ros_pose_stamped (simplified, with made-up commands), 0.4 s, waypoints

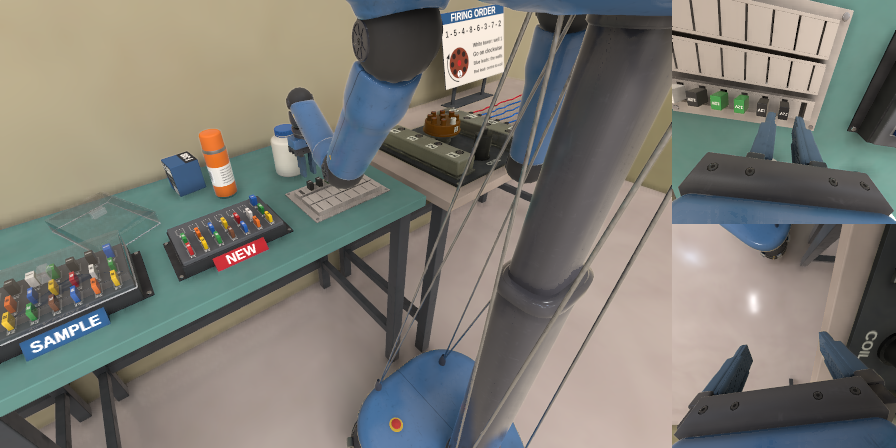R 212 -555 48, 0 0 -100, 97 24 0, 94. L 598 100 87, 0 0 -100, 2 100 0, 25. Base. Camera -300 568 614, 68 -42 -60, -56 -82 -6
right_pose: {position: {x: 0.2116, y: -0.5548, z: 0.0475}, orientation: {x: -0.618, y: -0.786, z: -0.002, w: 0.000}}
right_gripper: {position: 0.0940}
left_pose: {position: {x: 0.5982, y: 0.1002, z: 0.0875}, orientation: {x: 0.008, y: 1.000, z: 0.001, w: 0.002}}
left_gripper: {position: 0.0250}
base: {forward: 0.0000, left: 0.0000, turn_left: 0.000}

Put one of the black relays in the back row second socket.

right_pose: {position: {x: 0.2116, y: -0.5544, z: 0.0475}, orientation: {x: -0.618, y: -0.786, z: -0.002, w: 0.000}}
left_pose: {position: {x: 0.5979, y: 0.1006, z: 0.0380}, orientation: {x: 0.000, y: 1.000, z: -0.001, w: 0.002}}
